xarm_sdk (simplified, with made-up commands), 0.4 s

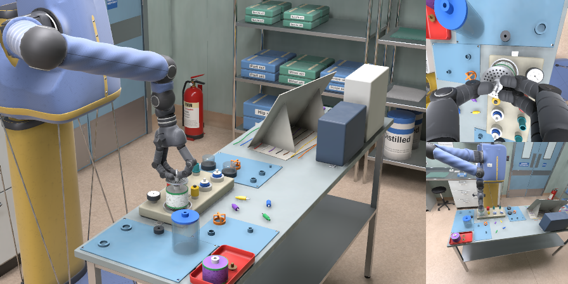R 668 -215 109, 20 -4 -98, -98 0 -20, 8, tips 0 -18 159, 15 14 160, -15 13 160. Base. Camera 1766 -1875 1052, -46 80 -38, 87 50 0
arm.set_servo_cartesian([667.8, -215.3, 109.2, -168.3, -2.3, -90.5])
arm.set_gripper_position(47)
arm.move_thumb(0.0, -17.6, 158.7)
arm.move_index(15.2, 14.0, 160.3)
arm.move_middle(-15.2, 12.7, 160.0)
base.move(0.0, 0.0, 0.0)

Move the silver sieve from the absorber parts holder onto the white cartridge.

arm.set_servo_cartesian([668.4, -215.6, 105.9, -168.3, -2.3, -90.5])
arm.set_gripper_position(0)
arm.move_thumb(0.0, -13.5, 156.6)
arm.move_index(15.2, 9.8, 158.5)
arm.move_middle(-15.2, 9.3, 158.3)
